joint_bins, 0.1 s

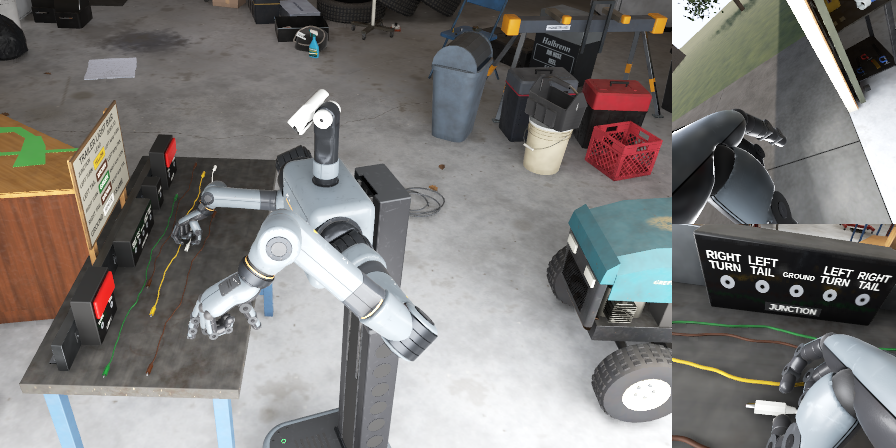R joints -24 31 27 97 56 -56 14, 365 -563 888, 15 43 -89, 80 -58 -15, 11, tips 17 27 107, 26 65 109, 6 44 75, -13 40 67. L joints -21 89 68 116 98 -98 22, 401 454 1426, 0 0 -100, -100 0 0, 71, tips 17 13 122, 29 -105 124, 6 -44 75, -13 -40 67. Torso joints 803. Base. Camera 515 1303 2251, -29 -77 -57, -94 34 3

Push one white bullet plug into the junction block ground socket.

129 128 127 127 128 129 127 30 128 128 128 128 128 128 128 128 128 128 128 128 128 128 128 128 128 128 128 188 128 128 128 128 128 128 128 128 128 128 128 128 128 128 128 128
